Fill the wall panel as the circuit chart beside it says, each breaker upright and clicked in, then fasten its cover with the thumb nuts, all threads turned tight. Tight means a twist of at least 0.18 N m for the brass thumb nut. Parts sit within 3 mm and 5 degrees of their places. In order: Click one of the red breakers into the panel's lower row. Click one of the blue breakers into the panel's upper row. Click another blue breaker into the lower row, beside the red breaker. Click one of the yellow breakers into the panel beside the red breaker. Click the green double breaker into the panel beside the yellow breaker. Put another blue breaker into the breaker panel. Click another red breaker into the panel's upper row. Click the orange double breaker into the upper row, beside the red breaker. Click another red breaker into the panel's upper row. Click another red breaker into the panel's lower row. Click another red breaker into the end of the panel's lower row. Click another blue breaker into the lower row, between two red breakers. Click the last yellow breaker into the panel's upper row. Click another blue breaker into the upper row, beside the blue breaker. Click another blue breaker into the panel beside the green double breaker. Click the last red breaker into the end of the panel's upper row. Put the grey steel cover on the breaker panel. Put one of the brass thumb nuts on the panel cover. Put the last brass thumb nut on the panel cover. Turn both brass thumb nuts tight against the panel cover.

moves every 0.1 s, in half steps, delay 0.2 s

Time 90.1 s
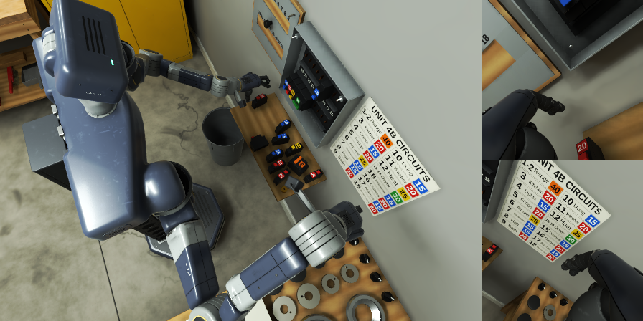C567 R558662282500600500590500544096t515488623i524605624m506606625r490540566l479539560e493662230 L529751444532593520422538450096t516513623i524399626m506394625r490460566l479461559e417713448

L496498499
hold
hold
L498500501
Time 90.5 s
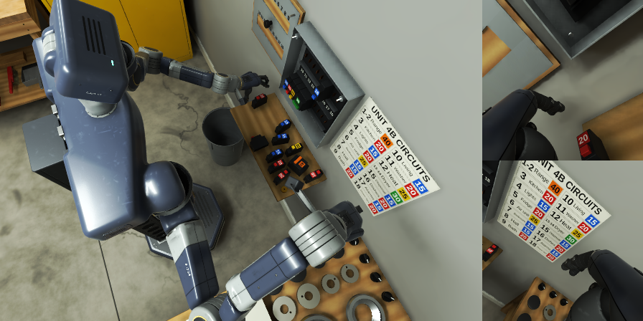C567 R558662282500600500590500544096t515488623i524605624m506606625r490540566l479539560e493662230 L528753446529594519421534449096t516513623i524399626m506394625r490460566l479461559e417712449

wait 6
L501504502t499497501i500498499m500501500
L513530506499500503500t499485502i500507500m500509500
L523556511494502508500t500483502i500509500m500512500
L525566512482502527500m500512500e556494497
